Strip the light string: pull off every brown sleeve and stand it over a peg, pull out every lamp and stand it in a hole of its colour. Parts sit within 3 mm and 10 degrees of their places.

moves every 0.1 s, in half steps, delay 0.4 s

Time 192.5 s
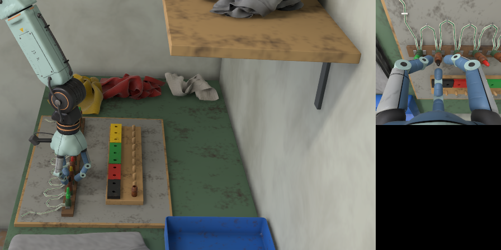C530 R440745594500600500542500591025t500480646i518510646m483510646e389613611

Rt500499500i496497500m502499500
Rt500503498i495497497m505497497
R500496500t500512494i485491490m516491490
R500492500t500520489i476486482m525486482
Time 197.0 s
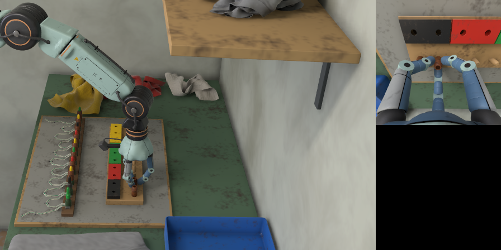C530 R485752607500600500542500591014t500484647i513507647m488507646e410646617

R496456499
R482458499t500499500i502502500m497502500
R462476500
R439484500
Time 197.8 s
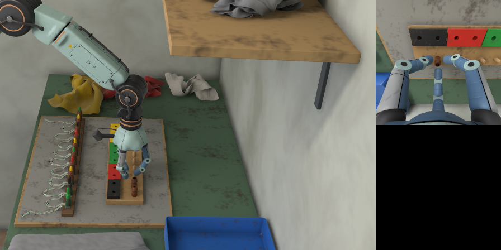C530 R479744607500600500542500591024t500480646i517510646m483510646e406637617

R413484500
R417484499
R425488498
R445498499
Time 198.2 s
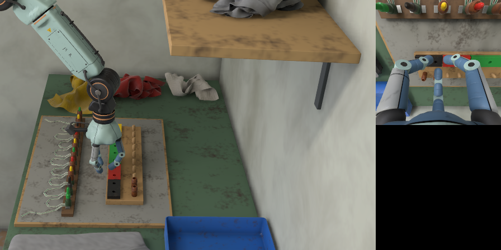C530 R460740606501600500542499591024t500480646i517510646m483510646e397621617

R464506500
R484508501
R496502499
R500500500
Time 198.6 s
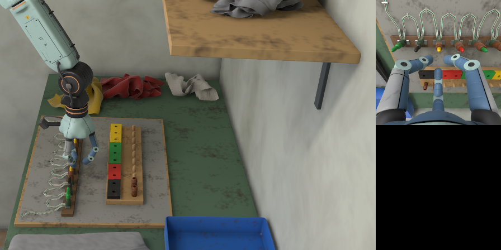C530 R443738606501600500542499591024t500480646i517510646m483510646e388610618

hold
R500502500
R500512500
R500524498
R500538500
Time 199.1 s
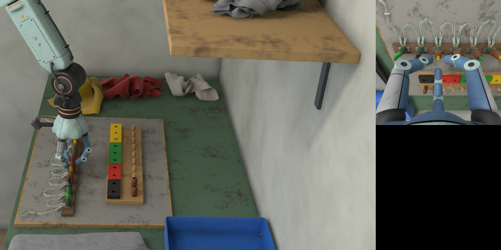C530 R439739606500600500542500591024t500480646i517510646m483510646e386608618

R500542500t500505500i496498500m503498500
R500534500
R502522500m503498500
R500512500t500505500i496498500m504498500
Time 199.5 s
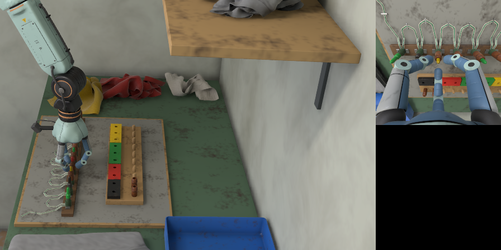C530 R439742606500600500542500591024t500480646i517510646m483510646e387610617

Rt500499500i496498500
Rt500499500i501500500m504498500
Rt500504498i495497498m504498498
R500498500t500514494i485491491m515492491
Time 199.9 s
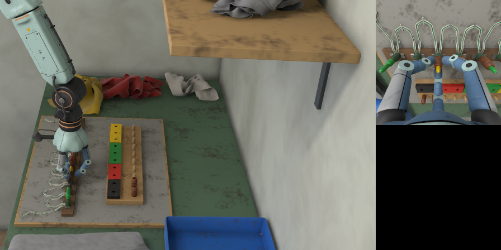C530 R439749606500600500542500591016t500484647i514508646m486508646e391614617

R500492500t500522489i475486483m523487483
R500484500t500517492i480488487m519489487
R500472500t500518490i478486484m521488485
R498464500t500519489i477485483m522487484
R500464500
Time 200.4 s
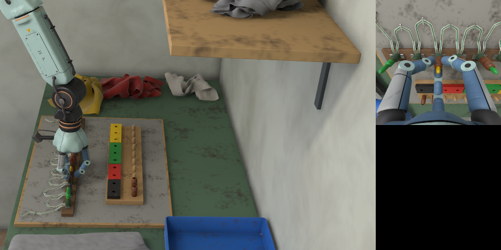C530 R439749606500600500542500591012t500486646i512507646m488507646e392614617

R500462500m522488485
R504462501
R517472505
R539486508
